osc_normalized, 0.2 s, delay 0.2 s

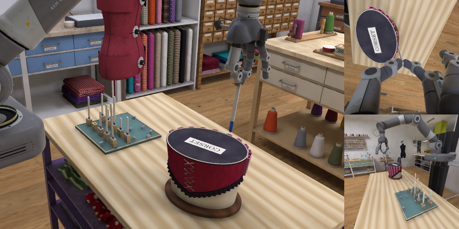R 681 -255 1146, 0 0 -100, 100 8 0, 0, tips 0 -9 175, 30 95 176, 0 11 177, -30 95 176. Base. Camera -201 -898 1520, 63 65 -42, 73 -68 4

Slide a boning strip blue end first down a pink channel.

[-0.002, 0.004, -0.026, 0.015, -0.013, 0.001, 1.00, 0.000, 0.000, 0.000, 0.000, 0.000, 0.000, 0.000, 0.000, 0.000, 0.000, 0.000, 0.000, 0.000, 0.000, 0.000]
